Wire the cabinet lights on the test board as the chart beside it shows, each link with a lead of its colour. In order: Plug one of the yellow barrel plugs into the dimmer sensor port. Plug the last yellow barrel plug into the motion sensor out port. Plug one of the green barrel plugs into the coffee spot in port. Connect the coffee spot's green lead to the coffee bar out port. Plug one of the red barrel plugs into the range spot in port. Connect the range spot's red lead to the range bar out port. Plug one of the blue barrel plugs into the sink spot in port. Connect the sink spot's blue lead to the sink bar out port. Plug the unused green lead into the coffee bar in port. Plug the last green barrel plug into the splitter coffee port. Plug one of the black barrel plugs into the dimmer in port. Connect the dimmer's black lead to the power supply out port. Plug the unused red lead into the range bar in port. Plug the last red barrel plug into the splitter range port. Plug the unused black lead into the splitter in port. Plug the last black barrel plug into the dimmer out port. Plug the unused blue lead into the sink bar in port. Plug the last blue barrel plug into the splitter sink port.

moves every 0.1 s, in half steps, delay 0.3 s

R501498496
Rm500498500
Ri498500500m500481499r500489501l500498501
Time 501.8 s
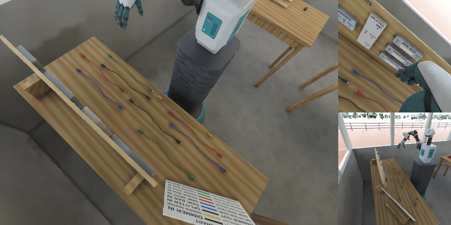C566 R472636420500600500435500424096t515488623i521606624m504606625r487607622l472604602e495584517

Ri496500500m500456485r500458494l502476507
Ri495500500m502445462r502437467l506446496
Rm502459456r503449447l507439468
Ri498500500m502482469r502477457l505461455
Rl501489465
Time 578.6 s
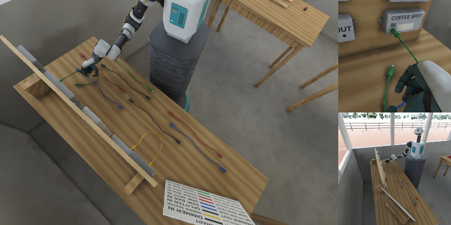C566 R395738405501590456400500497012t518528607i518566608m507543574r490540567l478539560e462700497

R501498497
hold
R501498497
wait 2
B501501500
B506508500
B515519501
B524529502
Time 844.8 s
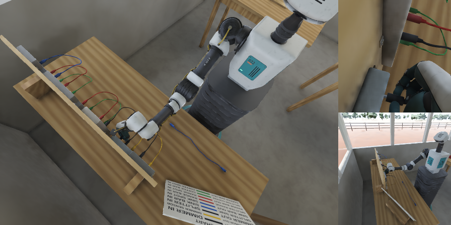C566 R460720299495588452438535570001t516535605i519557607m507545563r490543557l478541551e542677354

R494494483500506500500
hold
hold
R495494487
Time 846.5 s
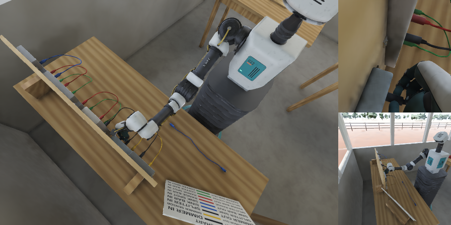C566 R460720299496587451434535566000t517536606i518557607m507545563r490543556l478541551e543679355

Rt501506497i501493497
Rt500499500i500501500
R501496501t501497501i500503500
Rt500495500i499505499
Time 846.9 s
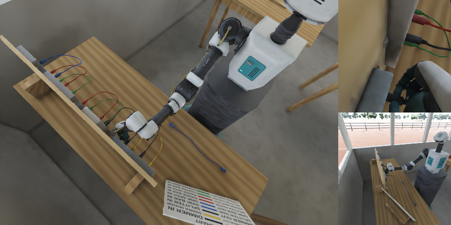C566 R460720299496587451434535566001t517535606i518557608m507545563r490543556l478541551e543678355

Rt500492500i499508499m500499505r500498504l500500503
Rt500493500m500498507r500499504l500499503
Rt500498499i499503500m500498507r500498507l501498506
Rm500500506
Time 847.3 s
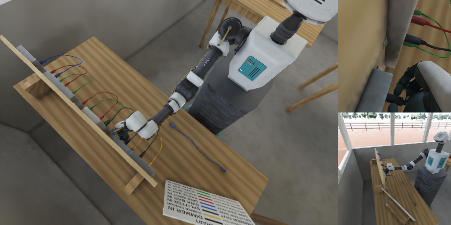C566 R460719299496587451434535566009t517529607i518563607m507544564r490542557l478541552e542678355

R506490503r500500503l500500503
R504484507m500501503r500500502l500500502
R507474515501498501500r500500502
R512464522500496503500
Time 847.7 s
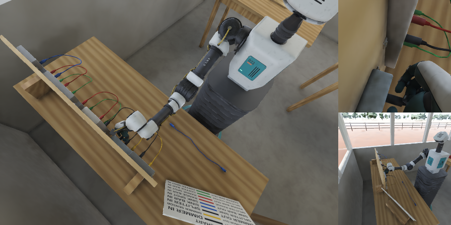C566 R460719299496587451434535566013t517527606i517566607m507543573r490540563l478539557e543679355

R525454532502490507500l501500501
R536448543502484510500r500500501
R552444553502478516500
R561444555502476518500
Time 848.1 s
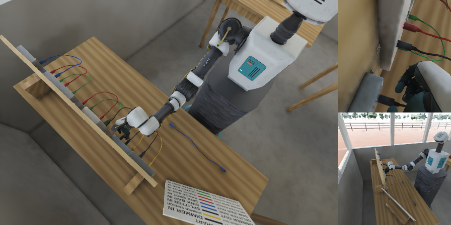C566 R462712304496587451431533564013t517527606i517566607m507543574r490540565l478539559e545683358

R561450552502474518500
R551456543502478516500
R536468532502484510500
R522480518500490506500
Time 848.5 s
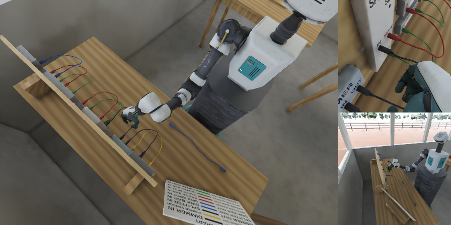C566 R473701315493587451417522551013t517527606i517566607m507543574r490540566l479539559e554695367

R510490507
hold
R504498498
hold
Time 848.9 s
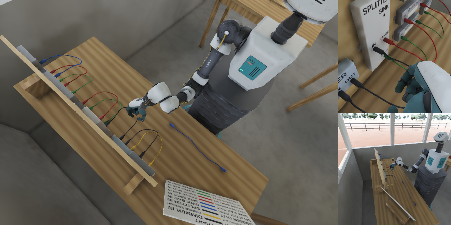C566 R478697320493587451412518544013t517527606i517566607m507543574r490540566l479539559e558698370

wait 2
B499501503
B496504510
B492509521
B488513533
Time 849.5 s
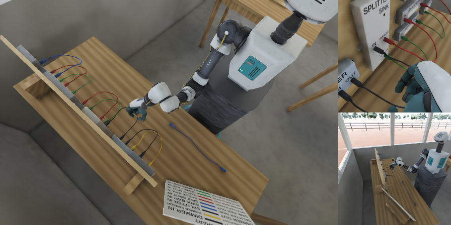C566 R479697320493587451412518544013t517527606i517566607m507543574r490540566l479539559e558698370

B484517544
B481521553
B478524561
B475526568
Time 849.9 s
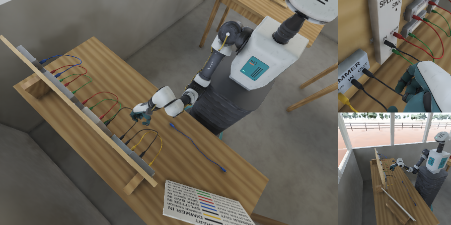C566 R489697309497587450409518537013t517527606i517566607m507543574r490540566l479539559e567698364

B472527573
B471528576
B471529576
B471529577
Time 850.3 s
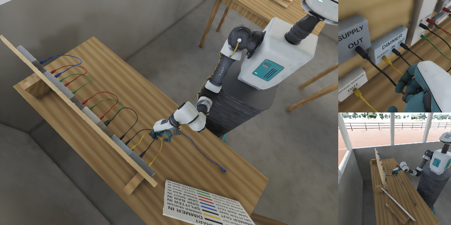C566 R519697286506587451403518519013t517527606i517566607m507543574r490540566l479539559e586698355

B471528575
B473527572
B475526567
B478522559
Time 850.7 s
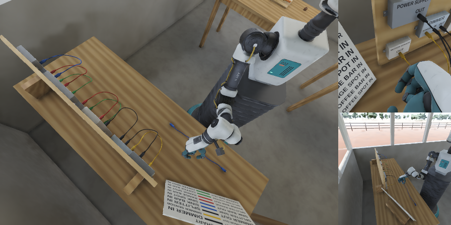C566 R561697268517587454402518496013t517527606i517566607m507543574r490540566l479539559e609698349

R500498502500498500500 B481519551
B485516543
B489513532
R500498498 B492509521
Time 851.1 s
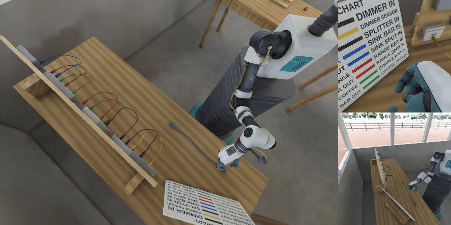C566 R599697259526587458404518477013t517527606i517566607m507543574r490540566l479539559e628698349

B496504509
hold
R498498500
hold
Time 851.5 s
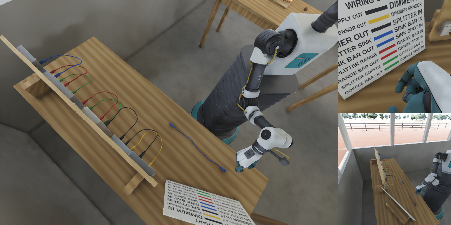C566 R616697258530587461407517468013t517527606i517566607m507543574r490540566l479539559e636698350

hold
hold
hold
hold
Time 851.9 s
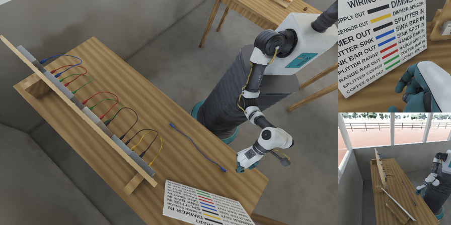C566 R615697258530587461407518468013t517527606i517566607m507543574r490540566l479539559e636698350

hold
R500506504500496502500
R498518506500492504500
R494540512498484506500
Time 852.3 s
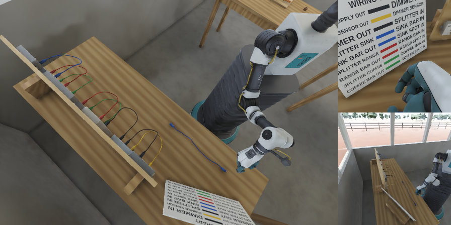C566 R615697258530587461407518468013t517527606i517566607m507543574r490540566l479539559e636698350

R490558514496476506500
R486576518496470508500
R484584520496466510500
R484588520496464512500
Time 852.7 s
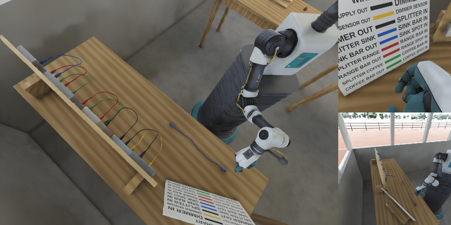C566 R614704260531588463410515460013t517527606i517566607m507543574r490540566l479539559e632702357

R486586520494464512500
R486580520494468510500
R488570516494472506500
R492550512494480504500
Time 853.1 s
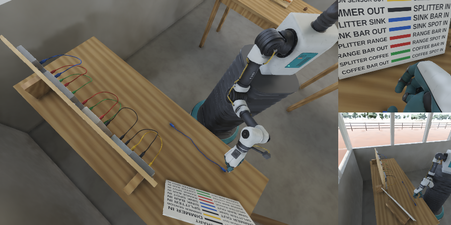C566 R611723264532589469422507438013t517527606i517566607m507543574r490540566l479539559e622707371

R496530508496488504500
R500512504
hold
R502498500500500500500
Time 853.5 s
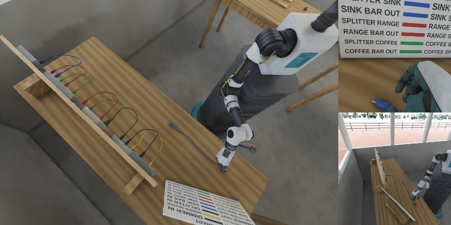C566 R608737267534590472435501424013t517527606i517566607m507543574r490540566l479539559e616708379

hold
hold
R502500498
R506508494
R510520486
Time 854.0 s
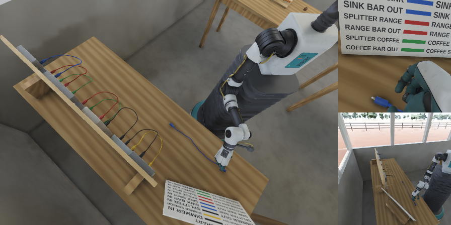C566 R608738267534590472436500423013t517527606i517566607m507543574r490540566l479539559e616708379

R510530480
R510536480
R510538482
R508534488
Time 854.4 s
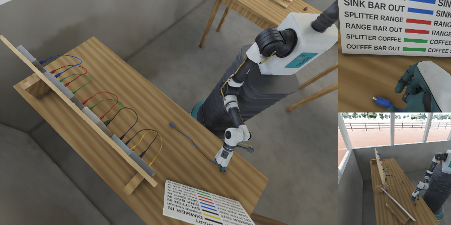C566 R609741265534590472436500423013t517527606i517566607m507543574r490540566l479539559e618708377

R504528494
R502522498
R502518502
R502512502
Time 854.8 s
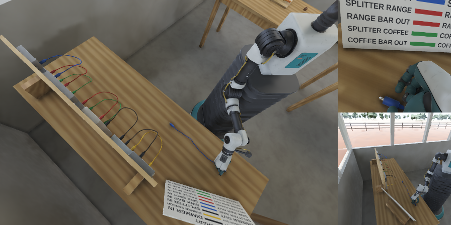C566 R610750261534590472436500423013t517527606i517566607m507543574r490540566l479539559e621708374

R502506502
hold
Rt500500501
hold
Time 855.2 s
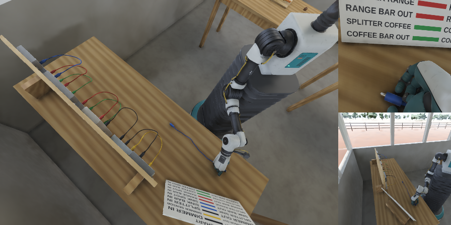C566 R610753261534590472436500423013t517527606i517566607m507543574r490540566l479539559e621708374

hold
Rt500505501i500496501
hold
Ri501495500
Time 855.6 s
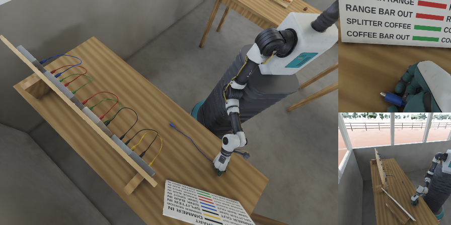C566 R610753261534590471436500423012t517528606i517566607m507543574r490540566l479539559e621708374

Ri501495500
Ri501495500
Rt499498500i500495500
Ri500499500
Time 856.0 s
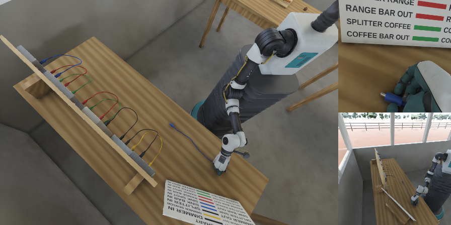C566 R610753261534590471436500423006t518532606i518562608m507543574r490540566l479539559e621708374

Rt500502498i500497498m500500499r500500499l500500499
Rt501507497i501495497m500500497r500500497l500500497
Rt501509496i502493496
Rm500500497r500500497
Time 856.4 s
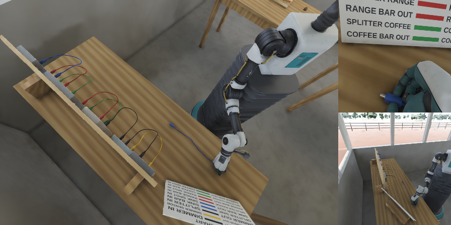C566 R610753261534590471436500423005t518531606i518558608m507543574r490540566l479539559e621708373

Rt500508497i501492496m500500497r500500497l501501498
Rm500500497l501501498
Ri501491496m500500497r500500497l501501498
Rm500500497l500500498
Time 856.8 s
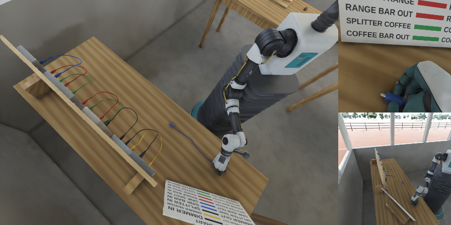C566 R610754261534590472436500423001t518534605i520558607m507544570r490540562l479539556e621708374

R502494502m500500497r500501497l500500498
R502486502500500498500
R500466500498500498500t501506497i501492496m500500497r500501498l500501498
R500444500496500496500t500503499i500495498m500501498r500501498
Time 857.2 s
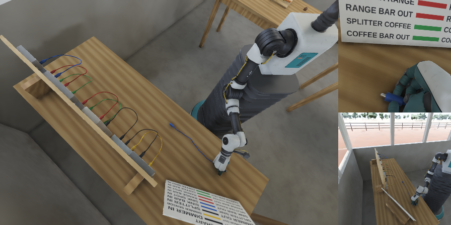C566 R610754261534590472436500423001t518534605i519558607m507544567r490540559l479540554e621708374

R502424502496500494500t500502499i500496498
R502410504494500494500r499501499
R504402504494502492500
R506398506492504490500
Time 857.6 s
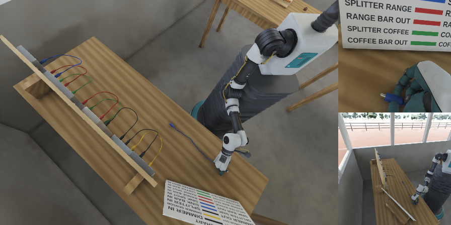C566 R611745261536588470436500424002t518534606i518558608m507544563r490542557l478541552e619708375

R508394508490504488500
R510392510490504488500
R512390510490506488500
R512388510490506488500
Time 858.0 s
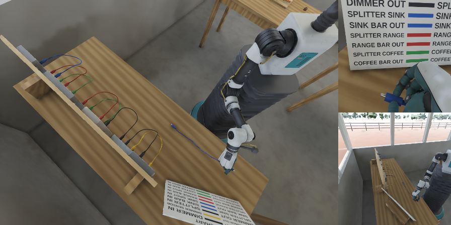C566 R611724262540584464434500425002t518534606i518558608m507545563r490542556l478541551e615707375

R512390508490506488500
R512390508488506488500r500501500
R512390510488506488500
R512390510490506488500
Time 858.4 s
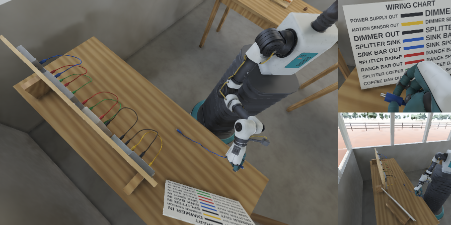C566 R613701263546577456431500428002t518534606i518558608m507545563r490542556l478541551e612706371

R514388510488506488500
R514390510488506490500
R514392508488504490500
R514388508488504488500
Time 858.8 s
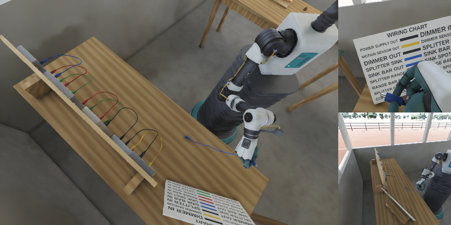C566 R616677265550568447427500432002t518534606i518558608m507545563r490543556l478541551e612702362

R512396510490506490500
R510408510490506492500
R510426508492504494500
R508450506494502496500
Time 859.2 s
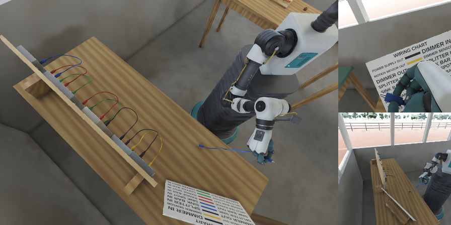C566 R618653266553559439424500435002t518534606i518558608m507545563r490543556l478541551e615696348

R506472504
R504488502498500498500
hold
hold
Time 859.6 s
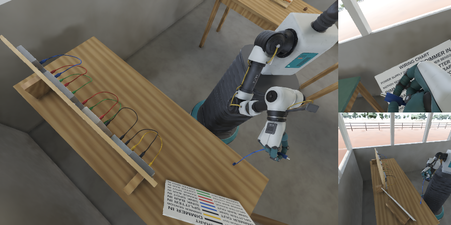C566 R620640267553553434423500437002t518534606i518558608m507545563r490543556l478541551e619690341

hold
hold
B500498499
B499495496
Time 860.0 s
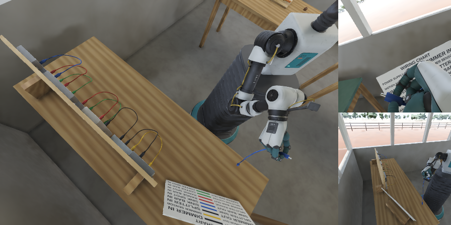C566 R619639267554553434423500437002t518534606i518558608m507545563r490543556l478541551e618691341

R500496502 B498490493
R498496504 B497485490
B495480486
B494476483
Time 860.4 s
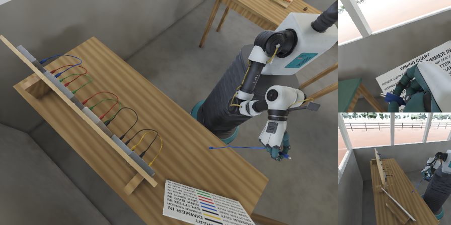C566 R618639268553553434422500437002t518534606i518558608m507545563r490543556l478541551e615691342

B494472480
B493468478
B492464475
B491462473
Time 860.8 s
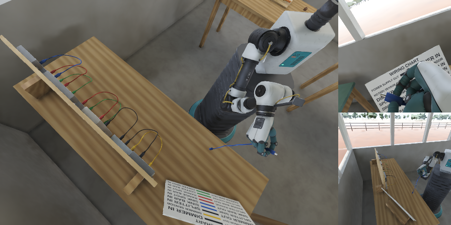C566 R602639272550553431419500441002t518534606i518558608m507545563r490543556l478541551e601691347

B490458471
B489456469
B489454468
B489453467
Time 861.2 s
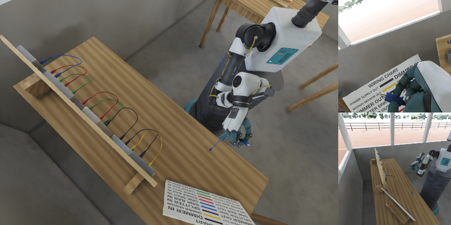C566 R576640281545553428415500447002t518534606i518558608m507545563r490543556l478541551e581691356

B488452466
B488451466
B488450465
B488452466
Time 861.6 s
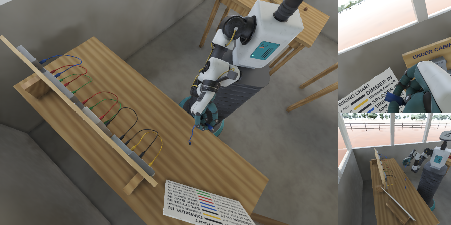C566 R544639296537553424410500456002t518534606i518558608m507545563r490543556l478541551e556691370

B489453467
B489454468
B489455468
B490458470
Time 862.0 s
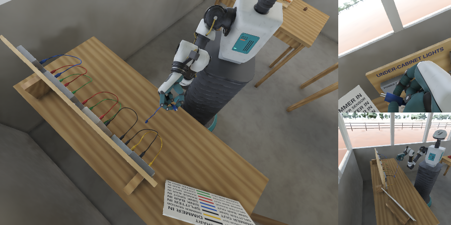C566 R512639315529553420406500466002t518534606i518558608m507545563r490543556l478541551e533691386

B491460472
B492464475
B492467477
B493471480
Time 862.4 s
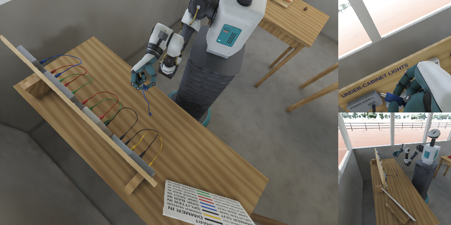C566 R485639334522553418403500475002t518534606i518558608m507545563r490543556l478541551e513690403

B494475482
B496479485
B497484489
B498489492
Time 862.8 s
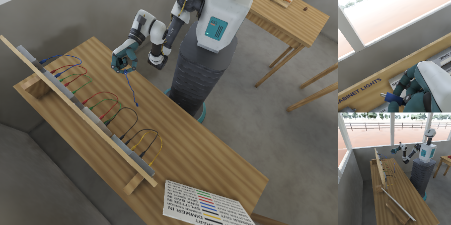C566 R467639350516553417402500481002t518534606i518558608m507545563r490543556l478541551e501690415

Rt500502500i501495497 B498493495
hold
hold
hold
